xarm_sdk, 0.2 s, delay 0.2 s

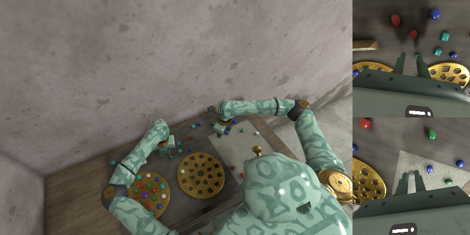R 536 -137 70, 1 1 -100, 50 -86 0, 18. L 566 162 64, 0 0 -100, -28 -96 0, 30. Base. Camera 130 231 928, 57 -19 -80, -40 -91 -6
right.set_servo_cartesian([536.3, -137.2, 70.0, -179.9, -0.4, 30.2])
right.set_gripper_position(139)
left.set_servo_cartesian([565.9, 162.0, 63.8, -179.9, 0.1, -16.5])
left.set_gripper_position(232)
base.move(0.0, 0.0, 0.0)

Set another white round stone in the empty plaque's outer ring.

right.set_servo_cartesian([499.3, -49.7, 72.1, -179.6, -0.5, 30.2])
right.set_gripper_position(0)
left.set_servo_cartesian([618.2, 182.5, 59.2, -180.2, -0.2, -4.4])
base.move(0.0, -0.2, 0.0)
